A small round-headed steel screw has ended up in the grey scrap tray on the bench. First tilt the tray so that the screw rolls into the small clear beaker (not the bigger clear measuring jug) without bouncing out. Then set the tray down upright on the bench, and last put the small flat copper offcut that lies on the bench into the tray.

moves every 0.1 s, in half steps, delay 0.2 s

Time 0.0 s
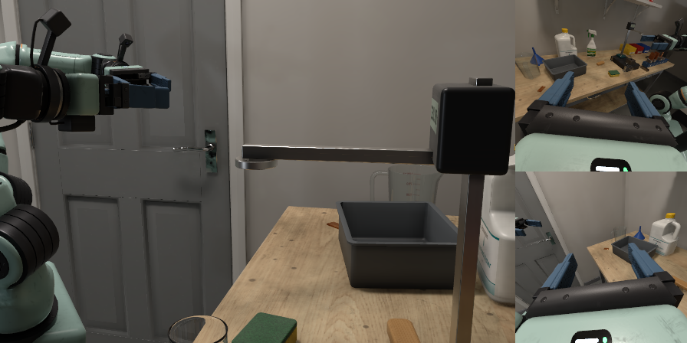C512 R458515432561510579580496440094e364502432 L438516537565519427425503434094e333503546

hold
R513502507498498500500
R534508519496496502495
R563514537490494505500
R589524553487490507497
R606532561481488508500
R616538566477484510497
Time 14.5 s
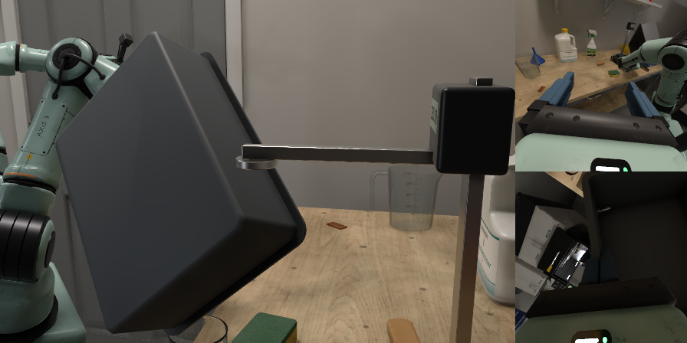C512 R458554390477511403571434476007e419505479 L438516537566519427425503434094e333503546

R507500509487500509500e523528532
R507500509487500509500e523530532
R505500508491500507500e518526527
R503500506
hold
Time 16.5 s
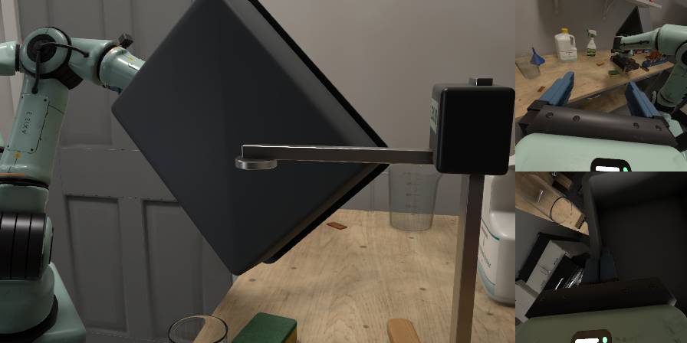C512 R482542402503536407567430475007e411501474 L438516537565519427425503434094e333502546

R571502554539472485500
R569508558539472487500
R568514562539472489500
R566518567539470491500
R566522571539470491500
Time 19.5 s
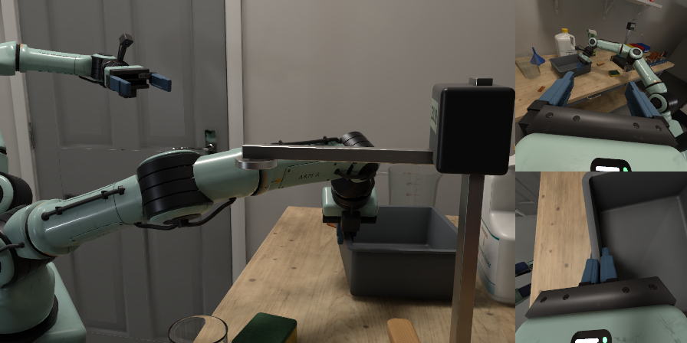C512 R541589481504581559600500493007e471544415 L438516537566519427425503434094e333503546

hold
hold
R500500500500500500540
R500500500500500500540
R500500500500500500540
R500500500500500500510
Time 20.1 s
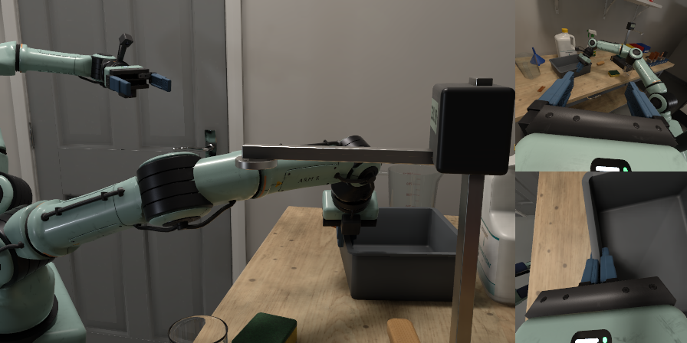C512 R541590481504580559600500493007e471545414 L438516537566519427425503434094e333502546

hold
hold
R500486496
R499458492e496490502
R499422490
R499390490500504500500
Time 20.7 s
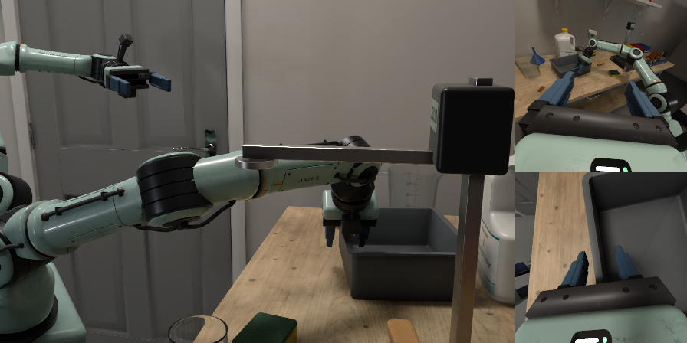C512 R541590481504580559600500493050e471545414 L438516537566519427425503434094e333503546

R498370502500508500503
R500362520502516500500
R500374550502524500505
R503392580504530500500
R503422608504534500505e496466565
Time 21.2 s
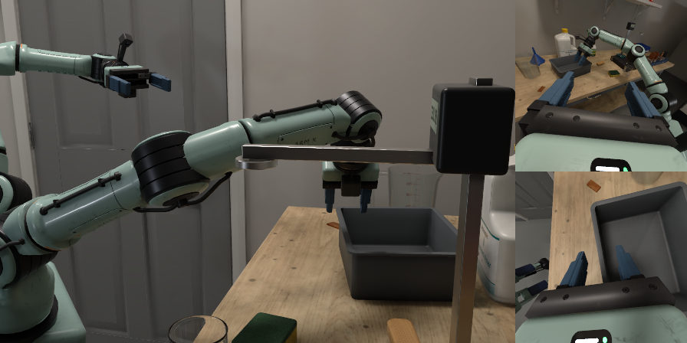C512 R541569481507580559599500489053e469537419 L438516537566519427425503434094e333503546

R505452628504538498500e498476564
R506486638504542498505e499482562
R508512642504544498500e499486562
R507530628504540498504e501492558
R507536604504534498500e502498550
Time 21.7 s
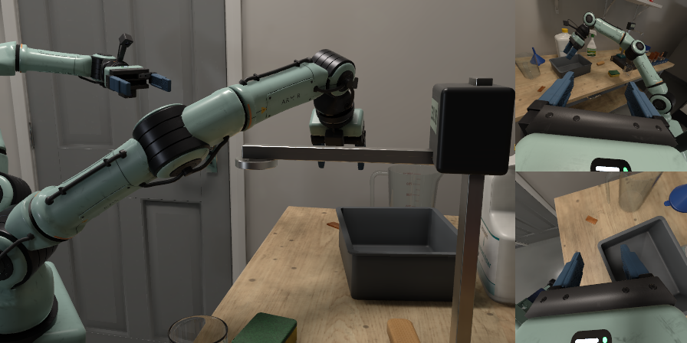C512 R542554501521579558594500466068e468531431 L438516537566519427425503434094e333503546

R507540582502528498500e502502542
R506540568502524498500e496496545
R503540562502520498504e485480556
R505544558502520498500e473468565
R507544554502520498500e466464573
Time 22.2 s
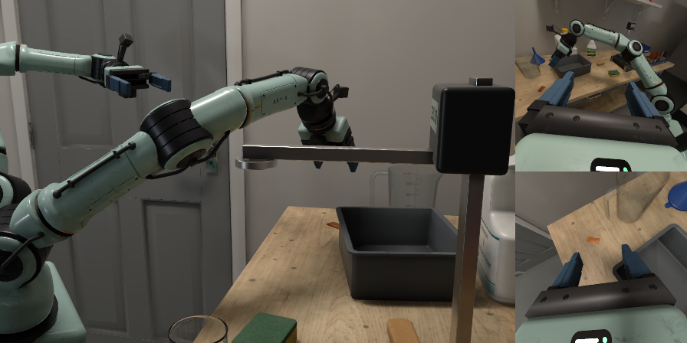C512 R543561522535578552584500445072e468530442 L438516537566519427425503434094e333503546

R508542547502520498500e465468579
R510548547502522498500e465478585
R512560549502524498500e466492595
R513572553502526498500e467508605
R515586553502526498500e469524611
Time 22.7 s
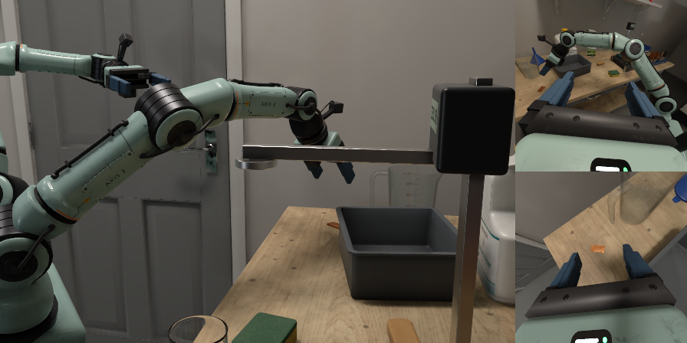C512 R544570533542577548576500434076e462524457 L438516537565519427425503434094e333503546

R518598551502526498500e475540611
R520602542500522496500e484548596
R519596531500516496500e494550573
R514572519500510498500
R507544507
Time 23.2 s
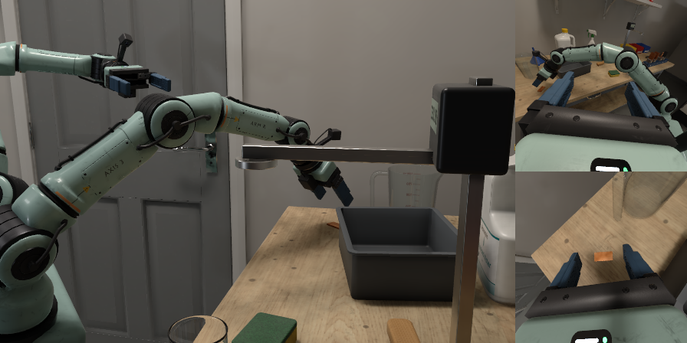C512 R546588544550576541563501423076e457529477 L438516537565519427425503434094e333503546

hold
hold
hold
hold
R500502500500500500492
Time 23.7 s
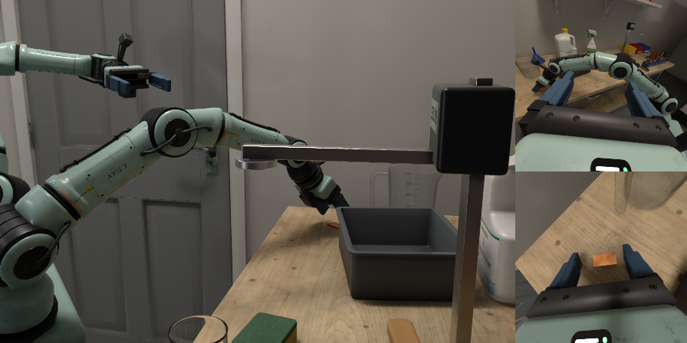C512 R548597546552576539560500420076e457534483 L438516537566519427425503434094e333503546

R502504500
R504508500500502500500
R506510499500504500500
R508512499
R506512499500504500500
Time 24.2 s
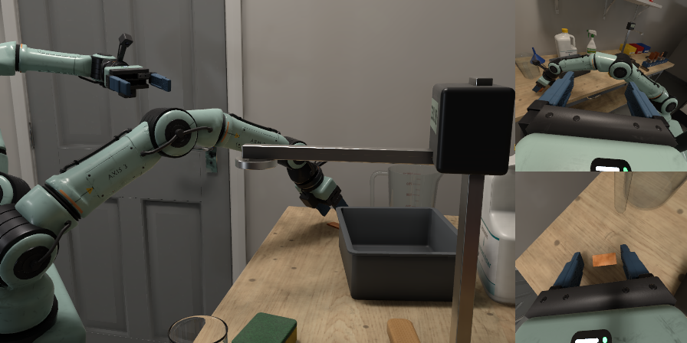C512 R548598546552576539560500420068e457535483 L438516537566519427425503434094e333503546

R506512499500504500500
R504512500
R502512500e493508517
R500514500
R500514500
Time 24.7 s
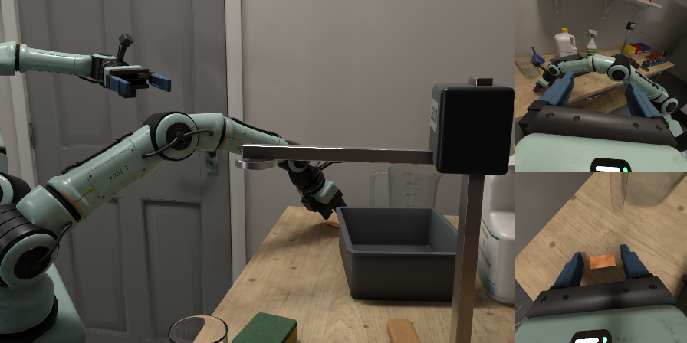C512 R550600546553576537557500418068e457537485 L438516537566519427425503434094e333503546

R500512502
R500512500
R500500500
hold
hold
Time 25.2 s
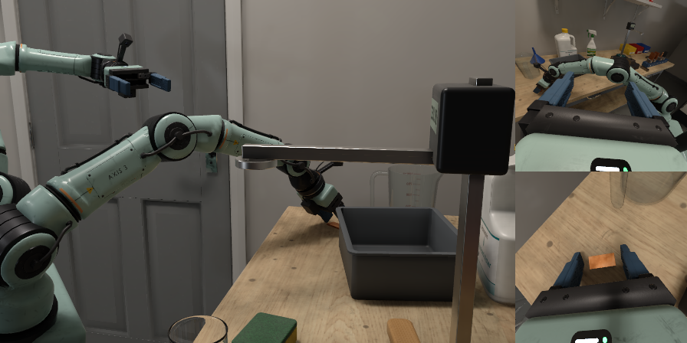C512 R550602546554575538557500418068e456538487 L438516537566519427425503434094e333502546

hold
hold
hold
R500500500500500500460
R500500500500502500460
R500500500500502500460
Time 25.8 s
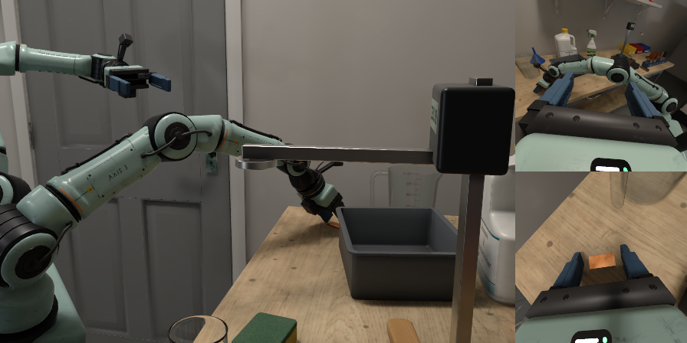C512 R550602546553576537557500418068e456538487 L438516537566519427425503434094e333502546

R500500502500500500490
R500500500500500500490
R500490500500500500490
R500478498
R498458498e484486505
R496442498e481480508
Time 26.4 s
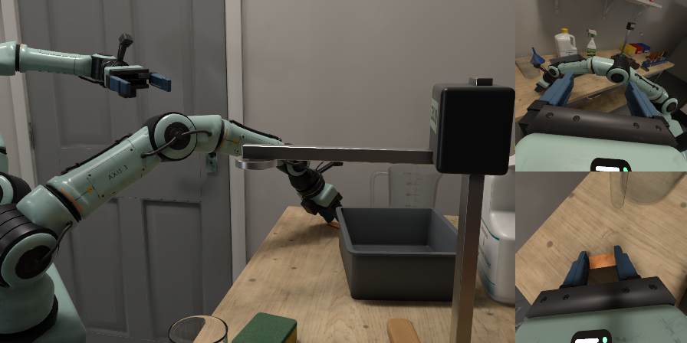C512 R550602546554576537557500418047e456538487 L438516537566519427425503434094e333502546

R494434499e477478508
R492436497e478476506
R494454497e482484504
hold
hold
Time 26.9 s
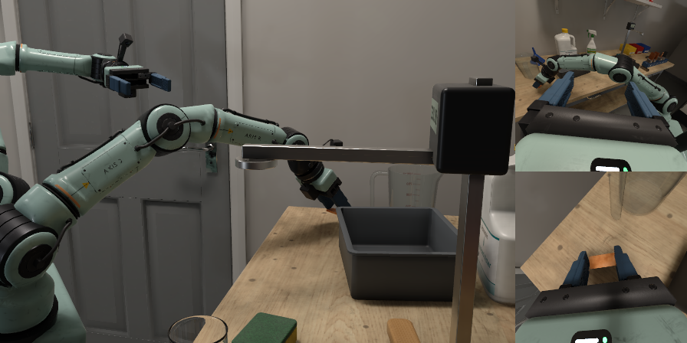C512 R549591546554576537557500418047e453534488 L438516537565519427425503434094e333502546

hold
R500498500
hold
R502490496
R507470485
R513448467500504500500
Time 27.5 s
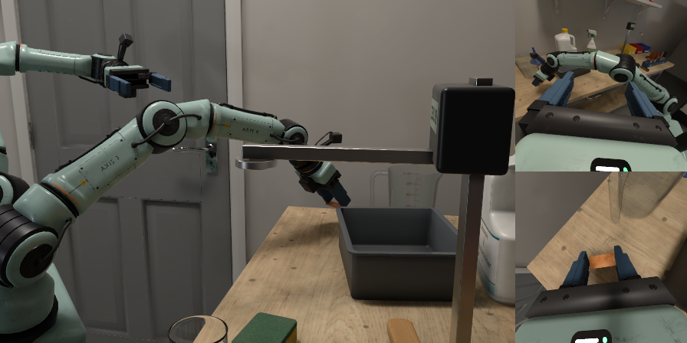C512 R548588545554576537557500418047e452533488 L438516537566519427425503434094e333503546

R525430440500508502500
R535426413498514504500
R545436390497520506500
R550450375497526506500
R549468367497530508500
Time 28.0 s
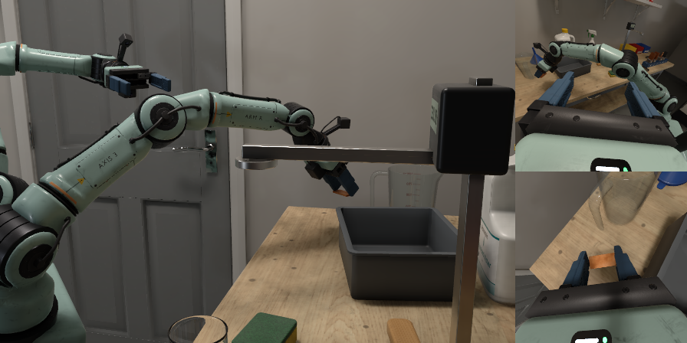C512 R553577535555577534553500415047e452530484 L438516538566519427425503434094e333503546

R550482363497532508500
R550498361497532508500
R552512361497530508500
R553528365497528508500
R551544371497524506500
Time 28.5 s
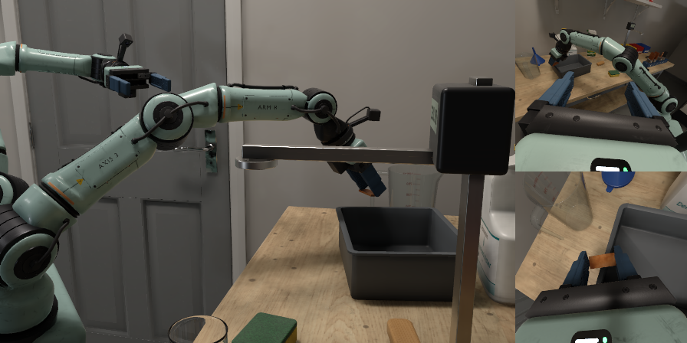C512 R562572512556580522536501407047e458529476 L438516537566519427425503434094e333503546

R550564383496518504500
R547580398498512502500
R543598420
R537602441
R527592464
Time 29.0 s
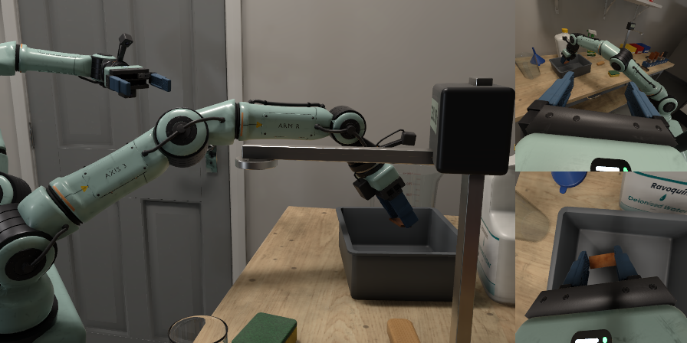C512 R573583485555583512521500402047e466535468 L438516537566519427425503434094e333503546

R516572481
R509550493
R504532498
R502518500
R500508500
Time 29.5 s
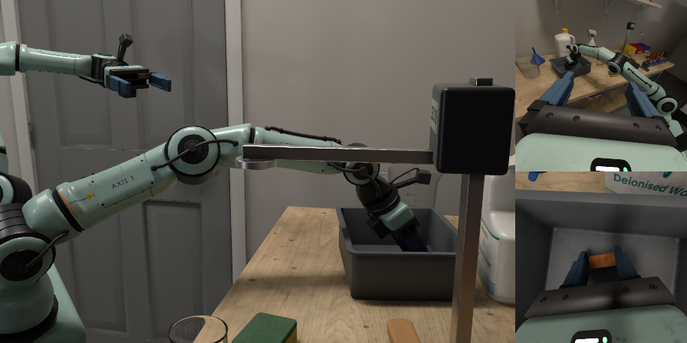C512 R578599479555583511520500402047e471543465 L438516537566519427425503434094e333503546

hold
hold
hold
R500500500500500500517
hold
hold
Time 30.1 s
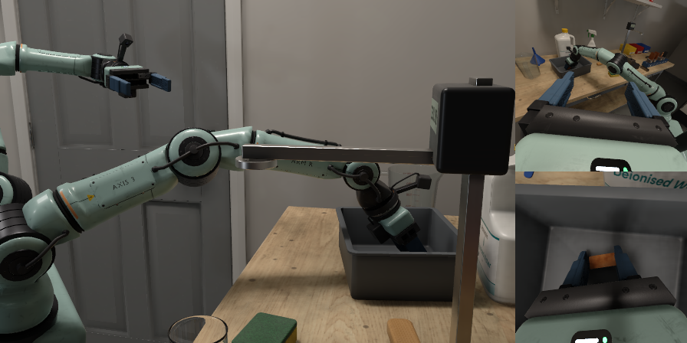C512 R578600479555583511520500402047e471544465 L438516537566519427425503434094e333503546

hold
R498492500
R494472499e495490506
R488444497e486472505
R476414496
R465390493
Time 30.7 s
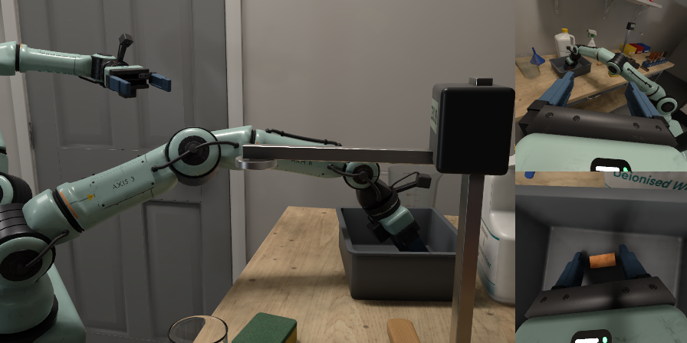C512 R577599479555583511520500402064e471543465 L438516537566519427425503434094e333503546

R451378490
R441374487
R429376486
R424384484
R428402484
